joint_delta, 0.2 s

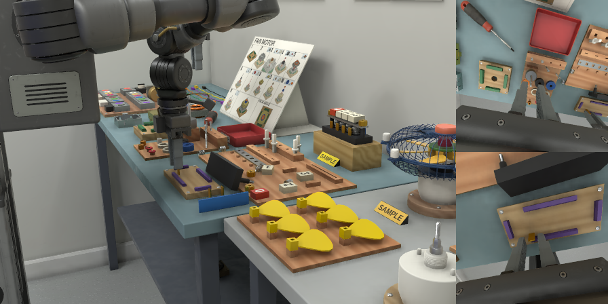R joints 96 -12 -108 119 -70 -4 35, 308 28 895, 0 0 -100, 8 -100 0, 22. L joints 132 48 -125 120 -74 22 -19, 450 350 1074, 0 0 -100, 8 -100 0, 17. Torso joints 748. Base. Camera 69 -1175 1274, 28 92 -28, 95 -30 -3

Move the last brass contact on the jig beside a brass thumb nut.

R501498499503499495505478 B500500500
